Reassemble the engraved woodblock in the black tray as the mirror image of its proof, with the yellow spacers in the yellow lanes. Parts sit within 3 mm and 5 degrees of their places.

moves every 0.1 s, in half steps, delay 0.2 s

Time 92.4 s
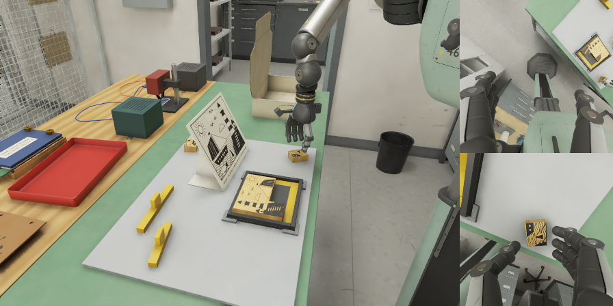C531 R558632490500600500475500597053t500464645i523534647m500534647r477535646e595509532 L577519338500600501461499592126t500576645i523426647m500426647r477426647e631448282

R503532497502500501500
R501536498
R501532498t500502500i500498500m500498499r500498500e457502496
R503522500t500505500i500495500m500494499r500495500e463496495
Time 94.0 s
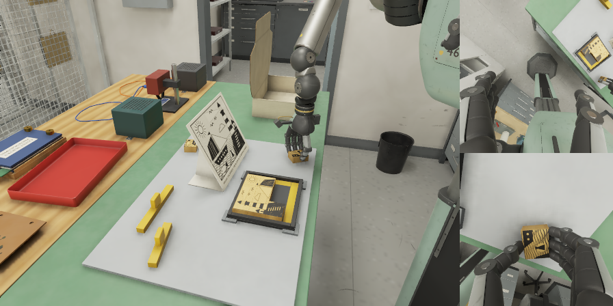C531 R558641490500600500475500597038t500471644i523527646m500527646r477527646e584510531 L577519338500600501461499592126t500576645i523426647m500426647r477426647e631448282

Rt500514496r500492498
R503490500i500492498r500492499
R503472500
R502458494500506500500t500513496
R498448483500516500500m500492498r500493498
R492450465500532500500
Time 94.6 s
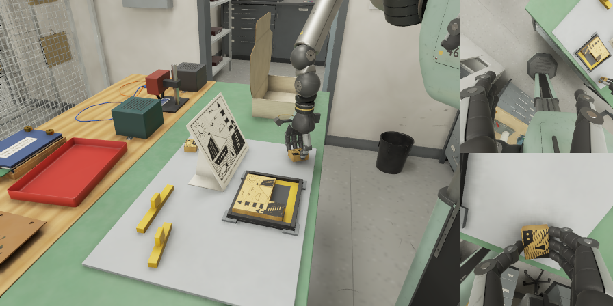C531 R558639490500600500475500597038t500471645i523527647m500527646r477527646e586509531 L577519338500600501461499592126t500576645i523426647m500426647r477426647e631448282

R485462443500554500500t500513497m500492499
R479478431500568500500e445530494
R476490423500576500500e426544486
R477498418500580500500
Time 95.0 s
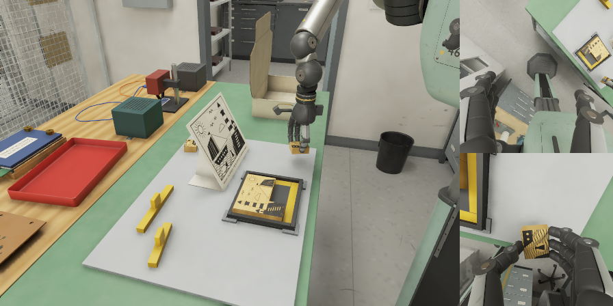C531 R556629482500600500500500600039t500471645i523527646m500527646r477527646e586508531 L577519338500600501461499592126t500576645i523426647m500426647r477426647e631448282

R478498420500580500500
R478498417498582499500
R478498417500582500500
R478498417500582500500
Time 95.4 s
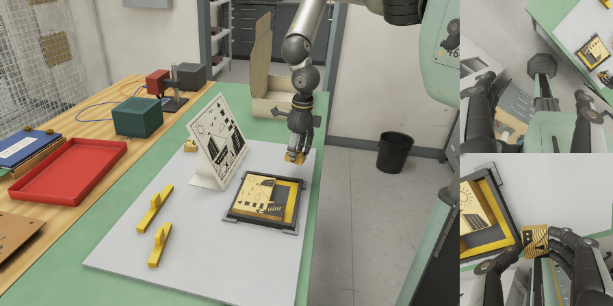C531 R551628465500600501555499583039t500471645i523527646m500527647r477527646e566517526 L577519338500600501461499592126t500576645i523426647m500426647r477426647e631448283

R476498416499584502500
R475498414500588500500e407528421
R476502416498584499500e417522418
R480508424500576500500
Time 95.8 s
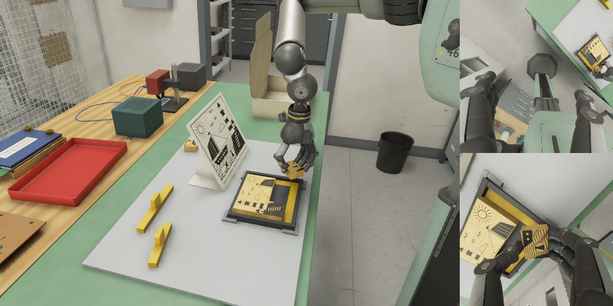C531 R546628449500600500590500543039t500471645i523527646m500527647r477527646e545526513 L577519338500600501461499592126t500576645i523426647m500426647r477426647e631448282

R486514445500558500500
R492516462499538502500
R498512483499520502500
R502506494
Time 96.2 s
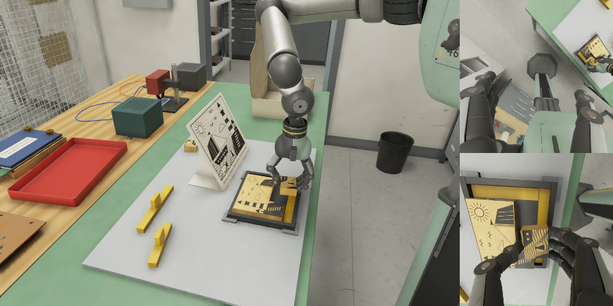C531 R540630430501600501598499481039t500471645i523527646m500527647r477527646e530531497 L577519338500600501461499592126t500576645i523426647m500426647r477426647e631448282

hold
hold
R500500500
R500514500500500497500
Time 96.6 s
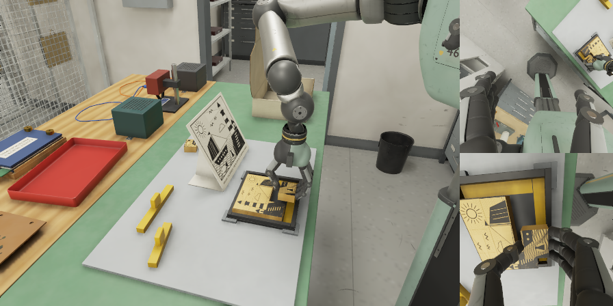C531 R540632428500600500596500472039t500471645i523527646m500527647r477527646e529533494 L577519338500600501461499592126t500576645i523426647m500426647r477426647e631448282

R499528502499500494500t500511497i500494499m500494498r500495499
R498528499t500509498i500496499m500495499r500496500
R499522494t500506499i500497499m500497499r500498500
R502514494t500502500i500499500m500499500r500499500
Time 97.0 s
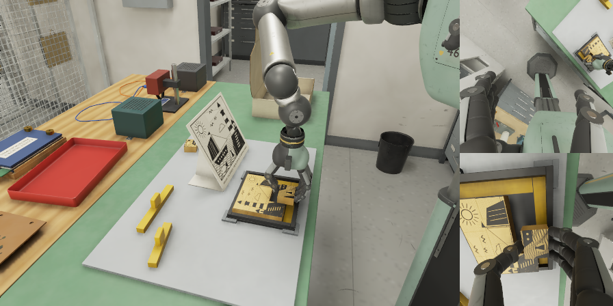C531 R539636428502600500596498472039t500471645i523527646m500527647r477527646e529534495 L577519338500600501461499592126t500576645i523426647m500426647r477426647e631448282

R503508497501500498500t500499500i500499500m500500501r500500499
Ri500501500m500501500
Rt500499500r500501500
Ri500501500m500501500r500501500
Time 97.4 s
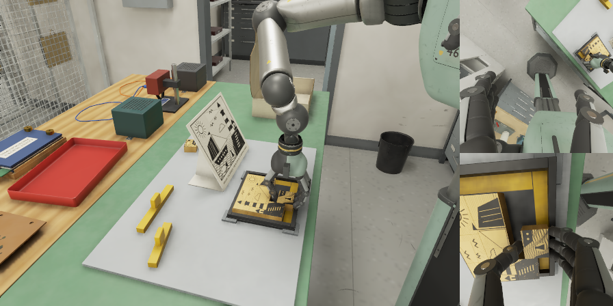C531 R539639427503600500596497472041t500469645i523528647m500528647r477528647e528536493 L577519338500600501461499592126t500576645i523426647m500426647r477426647e631448282

Rt500498500i500502500m500503500r500503500
hold
Rm500503500
Rm500501500
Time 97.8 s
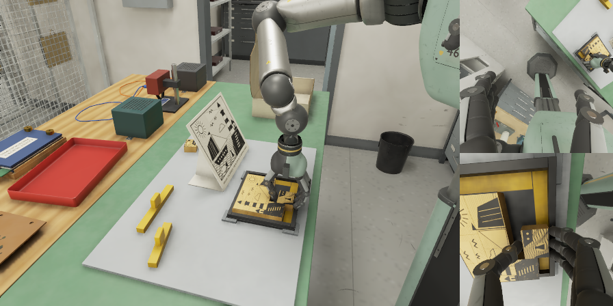C531 R539639427504600500596497472043t500468645i523529647m500529647r477529646e528536493 L577519338500600501461499592126t500576645i523426647m500426647r477426647e631448282

R503498500500500503500t500498500
R506494499505500519500t500498499
R508490499508500535500
R510490498509500536500t500499500e466512441
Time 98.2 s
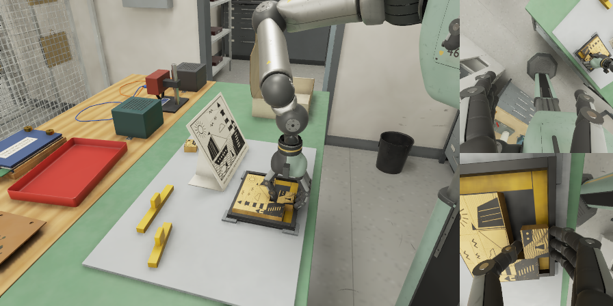C531 R539639427503600500596497472046t500468645i523530647m500531647r477531646e528536493 L577519338500600501461499592126t500576645i523426647m500426647r477426647e631448282

R505492497509500530500t500501500e458504422
R493494499505500519500i500501500m500501500e474494450
R481498505t500501500
R477500509i500501500e501480511
